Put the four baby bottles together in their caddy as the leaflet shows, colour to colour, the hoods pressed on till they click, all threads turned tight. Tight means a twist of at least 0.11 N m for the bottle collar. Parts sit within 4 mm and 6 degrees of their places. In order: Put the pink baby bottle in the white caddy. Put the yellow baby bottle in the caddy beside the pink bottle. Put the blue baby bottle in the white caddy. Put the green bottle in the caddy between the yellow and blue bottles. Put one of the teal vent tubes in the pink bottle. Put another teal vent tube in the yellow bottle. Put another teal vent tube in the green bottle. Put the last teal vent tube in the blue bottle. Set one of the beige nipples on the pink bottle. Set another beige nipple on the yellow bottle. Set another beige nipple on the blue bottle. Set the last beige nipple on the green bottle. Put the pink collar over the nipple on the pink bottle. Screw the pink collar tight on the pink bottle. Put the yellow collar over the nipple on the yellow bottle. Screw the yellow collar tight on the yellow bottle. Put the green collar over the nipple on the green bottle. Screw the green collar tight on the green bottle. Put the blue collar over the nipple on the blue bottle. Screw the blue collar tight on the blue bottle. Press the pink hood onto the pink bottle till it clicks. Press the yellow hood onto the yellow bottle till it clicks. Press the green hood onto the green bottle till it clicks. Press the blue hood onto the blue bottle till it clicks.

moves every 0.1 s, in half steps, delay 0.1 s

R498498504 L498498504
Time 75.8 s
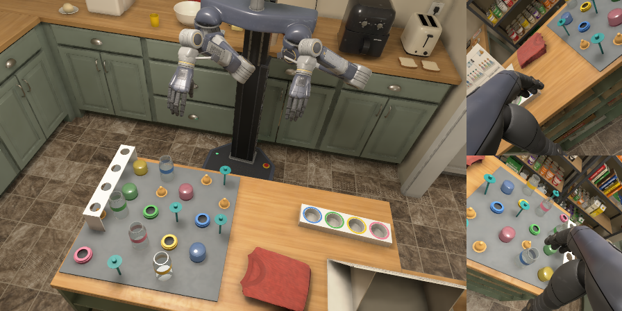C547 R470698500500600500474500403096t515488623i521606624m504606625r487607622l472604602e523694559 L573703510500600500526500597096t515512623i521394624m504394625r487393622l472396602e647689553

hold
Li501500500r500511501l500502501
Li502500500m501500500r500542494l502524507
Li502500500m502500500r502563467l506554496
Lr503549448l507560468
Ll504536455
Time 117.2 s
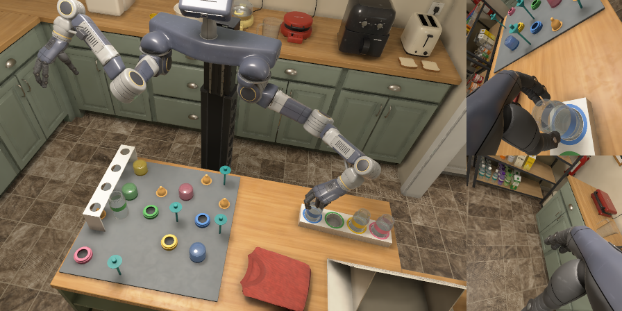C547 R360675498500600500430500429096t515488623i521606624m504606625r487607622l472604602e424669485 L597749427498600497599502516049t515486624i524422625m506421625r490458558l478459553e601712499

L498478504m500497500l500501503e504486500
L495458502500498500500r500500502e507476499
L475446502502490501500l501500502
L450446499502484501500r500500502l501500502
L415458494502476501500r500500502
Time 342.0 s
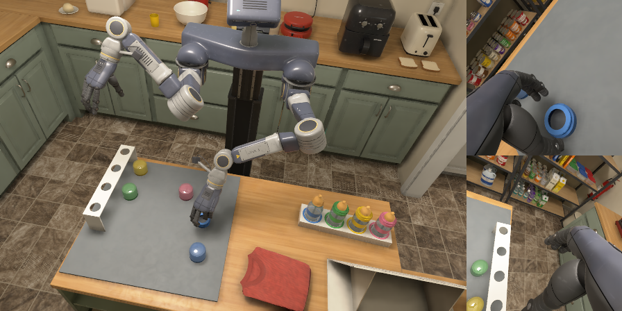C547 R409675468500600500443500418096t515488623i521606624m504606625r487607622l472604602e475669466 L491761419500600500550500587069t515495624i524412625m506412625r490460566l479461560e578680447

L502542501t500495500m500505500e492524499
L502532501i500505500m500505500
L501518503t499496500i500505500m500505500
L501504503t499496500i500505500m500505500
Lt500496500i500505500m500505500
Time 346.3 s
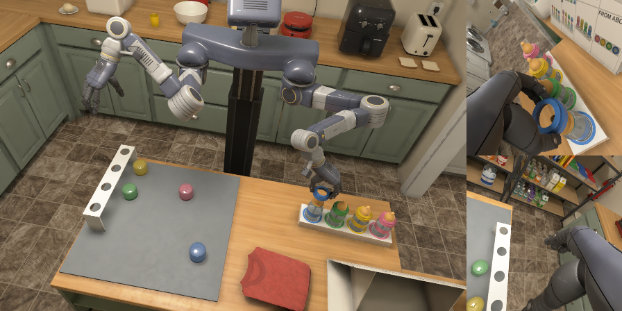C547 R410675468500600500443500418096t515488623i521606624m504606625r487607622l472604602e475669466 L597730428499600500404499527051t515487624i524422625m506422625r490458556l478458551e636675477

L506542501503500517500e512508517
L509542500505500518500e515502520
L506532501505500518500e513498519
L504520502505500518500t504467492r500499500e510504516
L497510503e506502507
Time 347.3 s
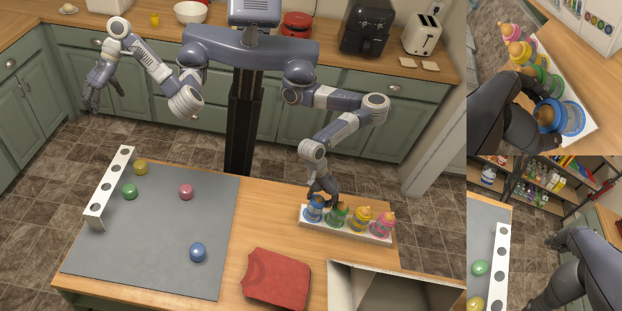C547 R410675468500600500443500418096t515488623i521606624m504606625r487607622l472604602e475669466 L597743428490599503404490527051t516487625i524422625m506422625r490457556l478458551e637675479

L497502503496500485500
L498502504499500493500
L501500503499500497500
L499500502
hold
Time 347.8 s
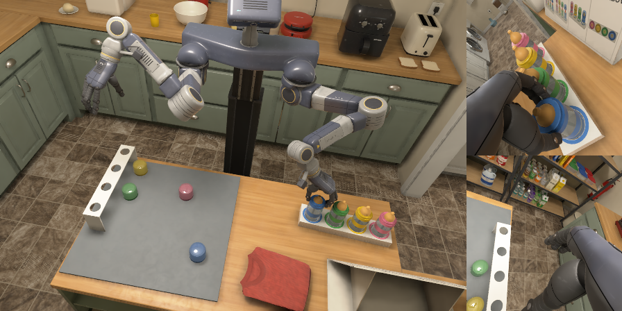C547 R410675468500600500443500418096t515488623i521606624m504606625r487607622l472604602e475669466 L597744427500600500404500527051t516487625i524422625m506422625r490457556l478458551e635675476

hold
L499508502t501468492
L499516502500504500500e495496496
L498516504500528500500t501469493i498516497m500515495
L500514504502558501500
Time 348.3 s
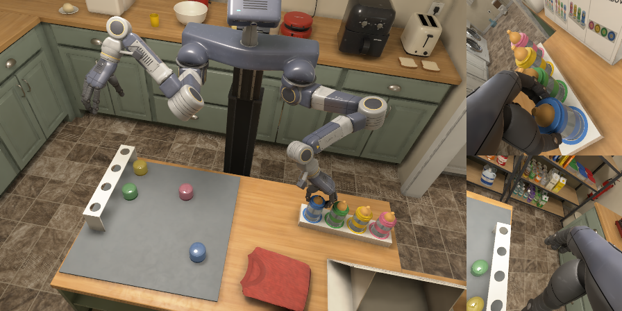C547 R410675469500600500443500418096t515488623i521606624m504606625r487607622l472604602e475669466 L597744427500600499404500528051t516487624i524422625m506422625r490457556l478458551e635675475

L500514504502582501500t502470494m500514497
L500514504502598501500i498515498
L500514504502604501500e549496606
L499514506502604501500t502471494i499515498e539492608
L499514506502590501500e526490589
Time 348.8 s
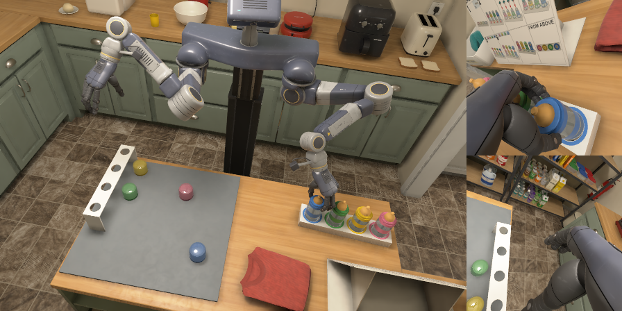C547 R410675469500600500443500418096t515488623i521606624m504606625r487607622l472604602e475669466 L597745427500600500450501587051t515487624i524422625m506422625r490457556l478458551e645672495

L499516506502576501500e515494564
L501516507502570501500e511504549
L501516507502566501500e508510535
L502516505502560501500e510522522
L504516506502560501500
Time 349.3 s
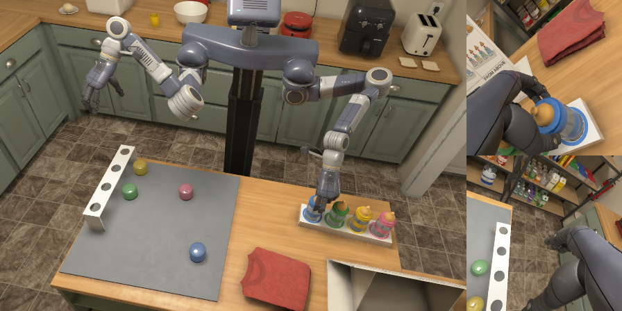C547 R410675468500600500443500418096t515488623i521606624m504606625r487607622l472604602e475669466 L597745427500600499521500598051t515487624i524422625m507421625r490457556l478458551e649669512

L502516505502562501500
L502516505502568501500
L502516505503572499500
L502516505503582499500e497564459
L502516505503594499500e489550438
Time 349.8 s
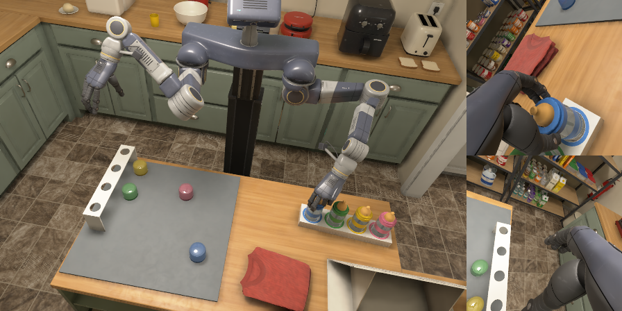C547 R410675469500600500443500418096t515488623i521606624m504606625r487607622l472604602e475669466 L597745427500600499573501568051t515487624i525422625m507421625r490457556l478458551e651685512

L502516505503602499500e480536418
L502516505503606499500e471522405
L502516505503608499500e461512401
L502516505503606499500e455502405
L503514503503598499500e452496412
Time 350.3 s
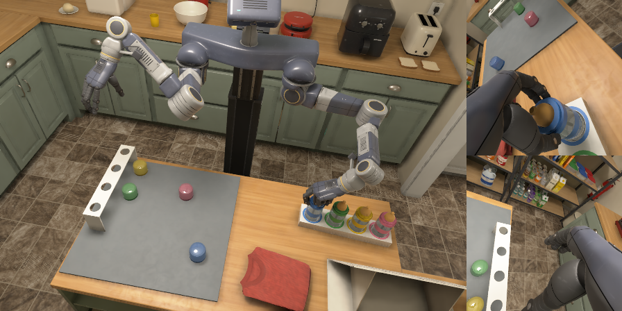C547 R410675468500600500443500418096t515488623i521606624m504606625r487607622l472604602e475669466 L597745427500600499598500480051t515487624i524422625m507421625r490457556l478458551e645693491

L503514503501584498500e457494430
L503510503501556498500t501485498i499507499m500507498
L503500503501524498500t499500500i500501500m500501500
L503496503t500501500i500498500m500498500
L501498503501500498500t500502500i500497500m500497500
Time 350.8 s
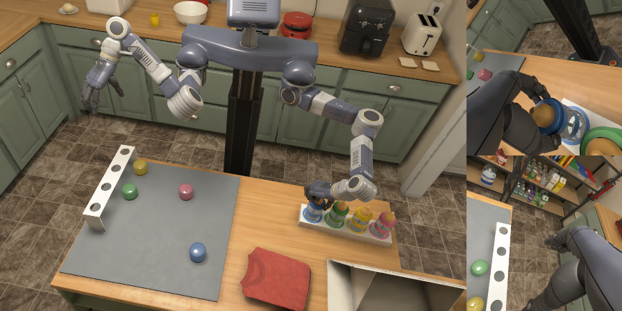C547 R409675468500600500443500418096t515488623i521606624m504606625r487607622l472604602e475669466 L597745427500600500568500427053t515489624i524421625m507421625r490457556l478458551e637690477

Lt500502500i500496500m500496500
Lt501506500i500494500m500494500r500501502l500501501
Lt501504500m500496500r500500504l501503503
Lt500501500i499497500r500501504l501502505
Lt500499500
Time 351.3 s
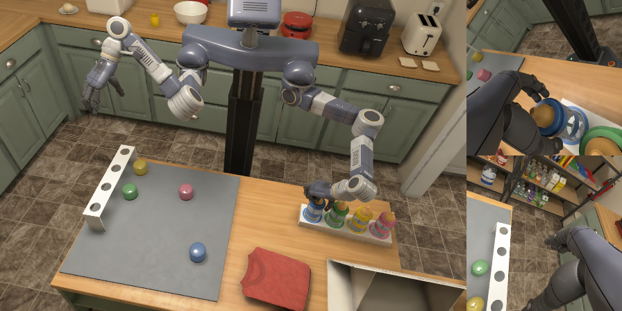C547 R410675468500600500443500418096t515488623i521606624m504606625r487607622l472604602e475669466 L597745427500600500568500427065t515494624i525414625m507414625r490458558l478460552e637690476

L501498503500484500500t500498500i499500500r500503504l500500502
L501496503500456500500r500502505l500500503
L498496504499430502500e535504553
L498498504497410501500
L500498504498400499500r500500501l500500502
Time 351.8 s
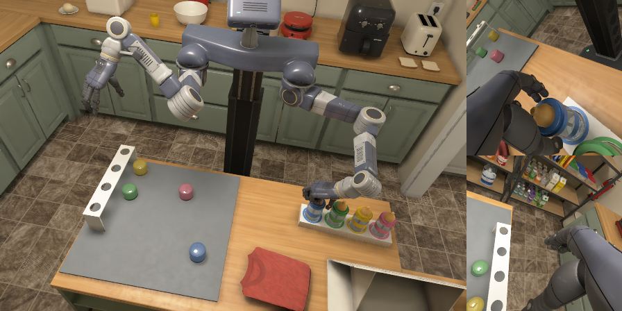C547 R410675468500600500443500418096t515488623i521606624m504606625r487607622l472604602e475670466 L597744427500600500587500451064t515492624i523414625m507414625r490460565l478461558e642691483

L498498504500398500500e536496589
L497500501499396502500
L497500501497396501500e522468587
L498498504497404501500
L498496504498416499500
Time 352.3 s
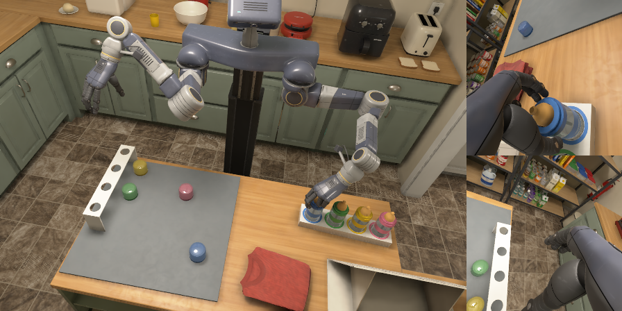C547 R410675468500600500443500418096t515488623i521606624m504606625r487607622l472604602e475670466 L597744427500600500589499545064t515492624i523414625m507414625r490460566l478461560e651688507

L497498501500426500500e496424524
L499500502499432502500e488424508
L498500504500436500500e491456500
L496498505500438500500e500498496
L497498503498436499500e506526487
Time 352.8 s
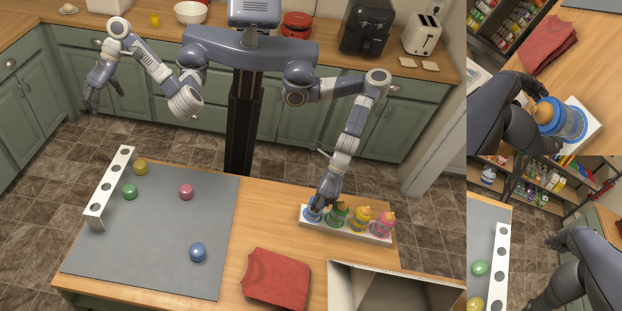C547 R410675468500600500443500418096t515488623i521606624m504606625r487607622l472604602e475670466 L597745428500600501539499592064t515492624i523414625m507414625r490460566l478461560e649672514

L500498500498428499500e503532469
L501498498498422499500
L500498500500414500500e485504423
L500498500500402500500
L500498500499396497500e459504382
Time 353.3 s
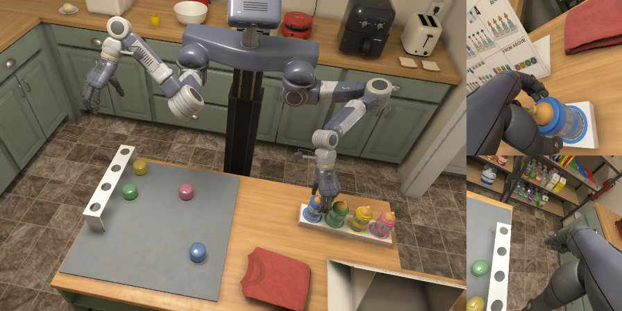C547 R410675468500600500443500418096t515488623i521606624m504606625r487607622l472604602e475669466 L597744428499600500470499596064t515492624i523414625m507414625r490460566l478461560e649677504

L499498502501396498500t500498500i500501500
L498498504501406498500t500494500i500505500m500505500e447504403
L498500504501420498500e445486422
L498498504503446499500t500495500i500505500m500505500
L500498504503478499500t500500501i500505500m500499500
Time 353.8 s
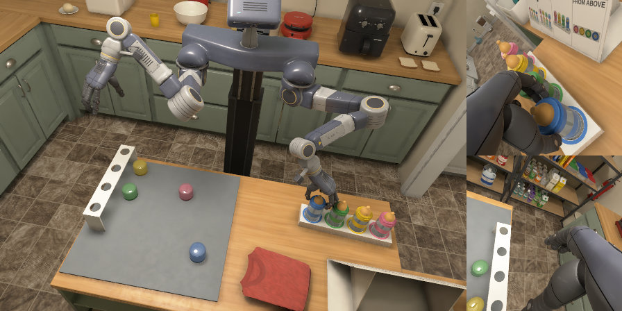C547 R410675468500600500443500418096t515488623i521606624m504606625r487607622l472604602e475669466 L597744427500600499407500536056t515488624i523418625m507417625r490460566l478461560e637677478

Li501500500m499500500e495494496
L501498503t501488499i500504500m500505500r500500499l501500499
L499498502500500500500t501477496i499509499m500510498r500500497l501500497
Lt502472494i498514498m500513497
Lr500500497l501500497
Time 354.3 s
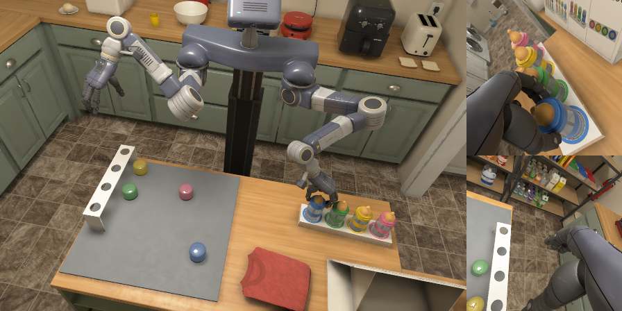C547 R410675468500600500443500418096t515488623i521606624m504606625r487607622l472604602e475669466 L597744428500600500404500527052t515486624i524419625m506419625r490460565l479461558e635676476

L499506502t502473494i499516498m500515497r500500497
L498514504r500500497l500500498
L498516504500520500500r500500497l500500498e506496505
L501514503502550501500e520486529
L501514503502576501500r500499497l500499498e539484559
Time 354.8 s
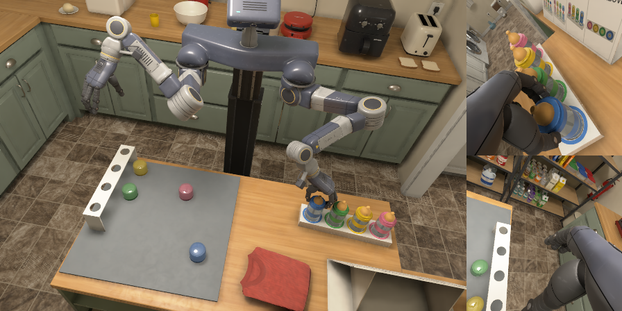C547 R409675469500600500443500418096t515488623i521606624m504606625r487607622l472604602e475669466 L597745427501600499405501532051t516485624i524420625m506420625r490460560l479461554e635676476

L501514503502594501500e546490582
L500514504504602502500e550488602
L500514504504606502500t502472494r499499499l500499499e544492610
L500514504502596501500e529494595
L499516506501582503500e518500572
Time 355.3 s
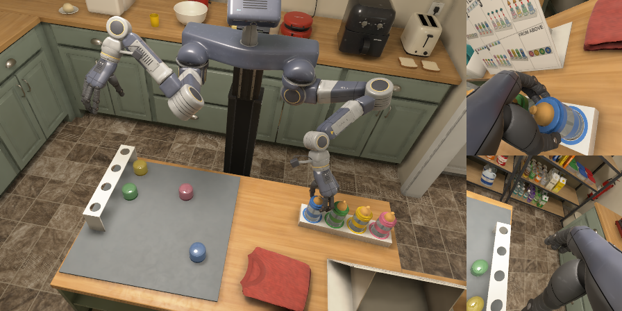C547 R410675469500600500443500418096t515488623i521606624m504606625r487607622l472604602e475669466 L597745427501600500463500593051t515486624i524420625m506420625r490459557l479459552e646670499

L499516506501576503500r500498499l500499499e511502553
L500516504502568501500e507502534
L502516505502562501500
L502514505502560501500
L503514503502560501500
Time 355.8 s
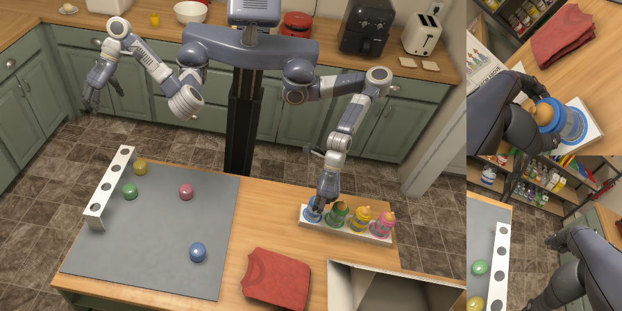C547 R410675469500600500443500418096t515488623i521606624m504606625r487607622l472604602e475669466 L597745427500600500530500595051t514486624i524421625m506420624r490457556l478458551e649669512

L500516504502566501500
L500514504502572501500
L500514504503578499500e500570462
L500516504503590499500e491556443
L500516504503602499500e481544421
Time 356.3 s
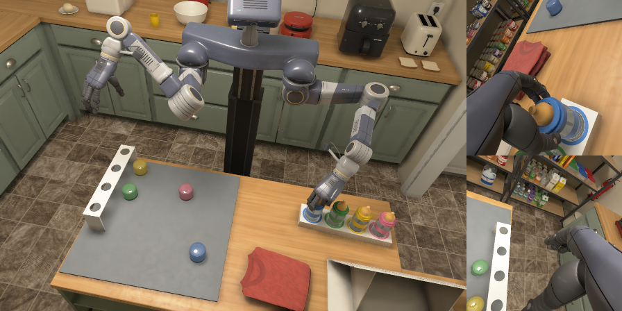C547 R410675469500600500443500418096t515488623i521606624m504606625r487607622l472604602e475669466 L597745427500600499581500558051t515486624i524421625m506421624r490457556l478458551e651687510

L500516504503606499500e472524406
L500516504503608499500e463514402
L500514504501608498500e456506403
L500516504501600498500e453498410
L500514504503586499500e456492427
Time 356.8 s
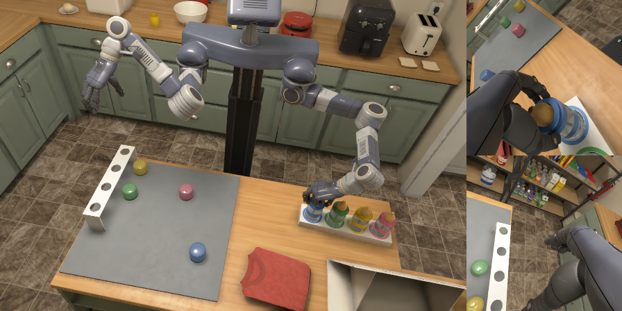C547 R410675468500600500443500418096t515488623i521606624m504606625r487607622l472604602e475669466 L597745427500600499594500465051t515486624i524421625m506421624r490457556l478458551e644692487

L501510503503564499500t501482498i499508499m500508499
L501502503t500497500i500501500m500501500
L500496504t500501500i500499500m500499500
Lt500502500i500497500m500497500
L500498504500488500500t500500499i500499500m500499500
